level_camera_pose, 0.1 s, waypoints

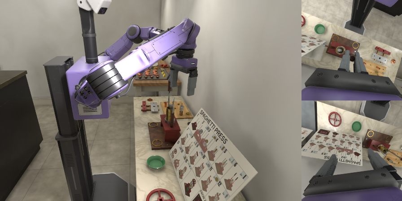R 126 261 699, 0 100 0, -51 0 86, 94. L 115 330 1029, -43 90 -11, -27 -1 96, 17. Base. Camera 673, 1 41 91, 100 -1 0
R532565425500600500449500586094 L529582507457590489473499596017 B500500500

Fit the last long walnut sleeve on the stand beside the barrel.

R532565425500600499448501586094 L529595508458590489474499596000 B500500501
